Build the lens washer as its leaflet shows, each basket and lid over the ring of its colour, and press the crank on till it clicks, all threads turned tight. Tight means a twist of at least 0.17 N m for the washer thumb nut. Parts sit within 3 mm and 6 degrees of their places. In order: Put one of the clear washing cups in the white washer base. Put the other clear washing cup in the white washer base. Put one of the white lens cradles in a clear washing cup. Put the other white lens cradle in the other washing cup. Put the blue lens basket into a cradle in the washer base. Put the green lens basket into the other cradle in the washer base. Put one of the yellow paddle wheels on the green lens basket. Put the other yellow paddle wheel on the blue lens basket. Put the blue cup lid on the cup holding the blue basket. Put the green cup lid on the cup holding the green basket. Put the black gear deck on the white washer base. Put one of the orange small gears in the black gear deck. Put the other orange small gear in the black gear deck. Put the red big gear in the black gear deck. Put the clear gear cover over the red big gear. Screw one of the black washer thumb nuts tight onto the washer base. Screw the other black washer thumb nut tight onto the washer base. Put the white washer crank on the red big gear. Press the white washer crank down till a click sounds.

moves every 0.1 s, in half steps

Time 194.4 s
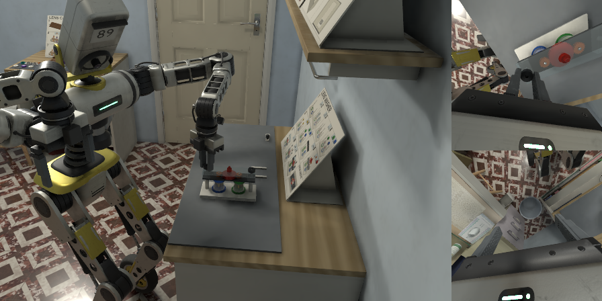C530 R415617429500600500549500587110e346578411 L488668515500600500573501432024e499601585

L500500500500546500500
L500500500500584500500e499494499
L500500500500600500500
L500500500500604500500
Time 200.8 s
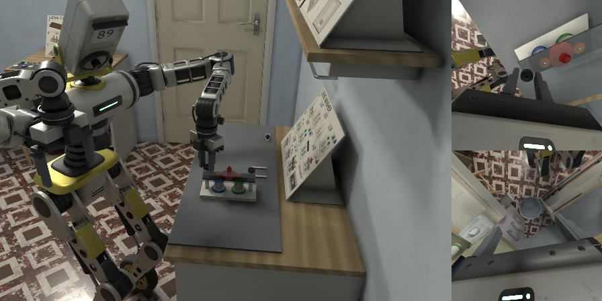C530 R415617429500600500549500587110e346578411 L488668515499600500573501432032e499601585

hold
hold
hold
L500500500500508500500
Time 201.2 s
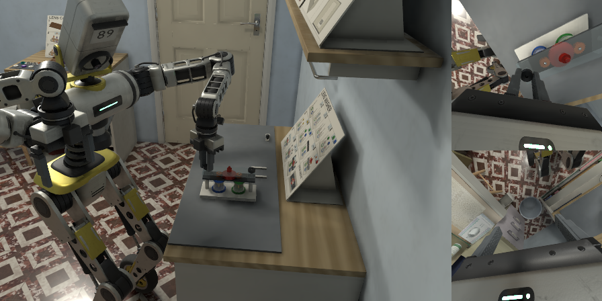C530 R415617429500600500549500587110e346578411 L488668515500600500572501431023e499601585

L500500500500546500500
L500500500500584500500
L500500500500602500500
L500500500500604500500e500500500
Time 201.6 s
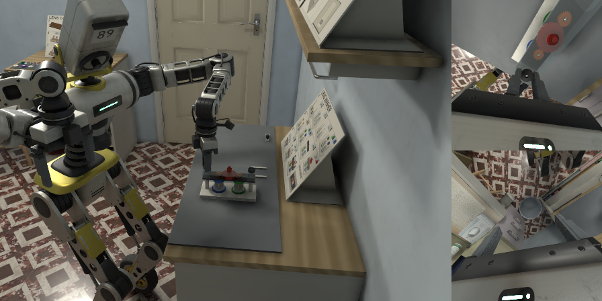C530 R415617429500600500549500587110e346578411 L488668515500600500518500402023e499602585

L500500500500604500500
L500500500500606500500
L500500500501606501500
L500500500501604501500e500498497
